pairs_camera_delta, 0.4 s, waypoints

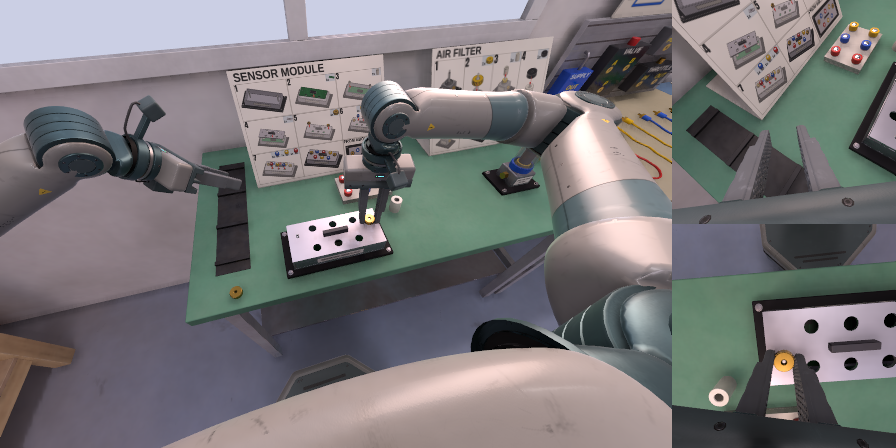R 80 -17 581, 0 60 80, -100 3 -2, 25. L -246 -100 554, 37 1 93, 83 45 -34, 34. Camera 1372, 0 -60 -80

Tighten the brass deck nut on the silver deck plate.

R: position x=+0 y=+1 z=+1 rotation rx=+0.1 ry=+31.5 rz=+43.1 grip=-24 | L: position x=+0 y=+0 z=+0 rotation rx=+0.0 ry=+0.0 rz=-0.1
